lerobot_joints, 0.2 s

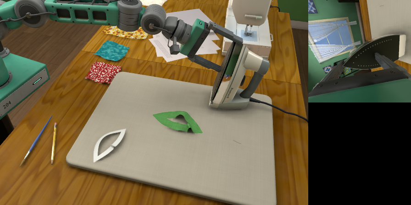R joints -19 53 4 41 1 15 92, 904 275 217, 88 27 -40, -39 -9 -92, 110. Torso joints 501. Camera 1036 -546 730, -32 67 -67, 90 43 0
{"j1.pos": -18.6, "j2.pos": 53.4, "j3.pos": 3.9, "j4.pos": 40.8, "j5.pos": 1.4, "j6.pos": 15.3, "j7.pos": 91.8, "grip.pos": 100, "t1.pos": 501.1}

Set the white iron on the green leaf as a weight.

{"j1.pos": -19.4, "j2.pos": 44.3, "j3.pos": 10.6, "j4.pos": 51.8, "j5.pos": 3.2, "j6.pos": 1.8, "j7.pos": 91.8, "grip.pos": 100, "t1.pos": 500.5}
